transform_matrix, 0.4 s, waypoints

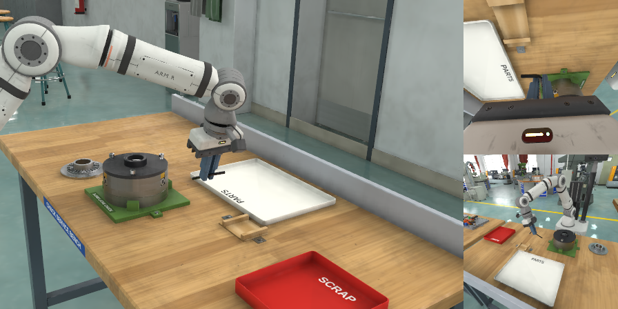R 628 -111 123, -2 32 -95, -100 -7 0, 6. Camera 98 -1075 580, 49 80 -35, 86 -51 4
matrix: 0.069 -0.997 -0.020 0.628 -0.944 -0.071 0.324 -0.111 -0.324 -0.003 -0.946 0.123; gripper: 0.006

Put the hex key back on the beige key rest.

matrix: 0.060 -0.997 -0.040 0.668 -0.757 -0.071 0.649 -0.186 -0.650 -0.009 -0.760 0.063; gripper: 0.000
